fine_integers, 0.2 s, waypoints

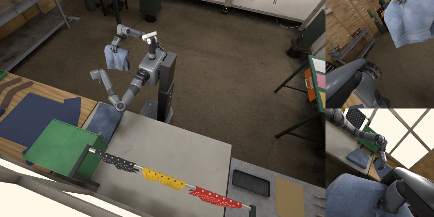R 476 -52 1144, 3 20 -98, 14 97 21, 17, tips 4 27 122, 24 58 124, 6 63 126, -14 68 121. L 492 295 1042, -1 -1 -100, -82 57 0, 62, tips 17 -7 123, 27 -86 124, 6 -86 124, -16 -86 121. Base. Camera -432 1046 2290, 16 -49 -86, -92 -38 5
47629,-5202,114370,2291,31052,3243,1670,380,2727,12246,2449,5788,12402,560,6306,12555,-1446,6801,12113,49212,29507,104180,14549,-27720,32,6236,1684,-727,12343,2714,-8599,12433,560,-8627,12397,-1610,-8621,12128,0,0,0

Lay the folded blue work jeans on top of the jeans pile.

47629,-5202,114570,2206,31039,3193,208,2089,7217,10266,2301,3862,11450,560,4662,11837,-1440,6133,11948,48951,29615,104180,14596,-27763,-58,6193,1697,-784,12345,2715,-8544,12426,560,-8569,12399,-1605,-8566,12098,-1,0,845
